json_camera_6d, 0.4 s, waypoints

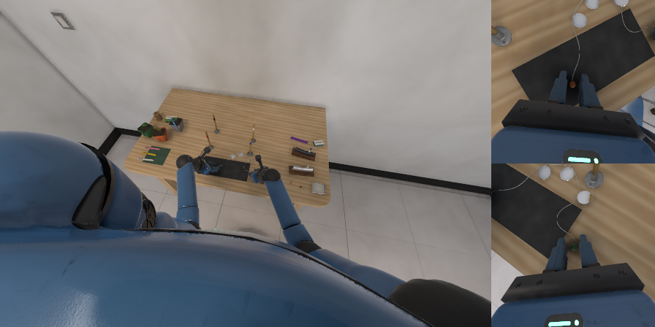R 43 54 928, -30 -2 95, 85 -45 26, 27. L -176 22 944, 43 11 90, 64 67 -39, 26. Camera 1652, 0 -50 -87
{"right": {"position": [0.043, 0.054, 0.928], "rotation": [-0.427, -0.891, -0.156, 0.851, -0.454, 0.263], "gripper": 0.027}, "left": {"position": [-0.176, 0.022, 0.944], "rotation": [0.639, -0.737, -0.219, 0.636, 0.667, -0.389], "gripper": 0.026}}

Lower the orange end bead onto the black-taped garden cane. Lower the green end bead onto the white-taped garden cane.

{"right": {"position": [0.044, 0.054, 0.929], "rotation": [-0.430, -0.890, -0.155, 0.851, -0.456, 0.259], "gripper": 0.027}, "left": {"position": [-0.174, 0.022, 0.945], "rotation": [0.637, -0.740, -0.218, 0.639, 0.665, -0.387], "gripper": 0.026}}
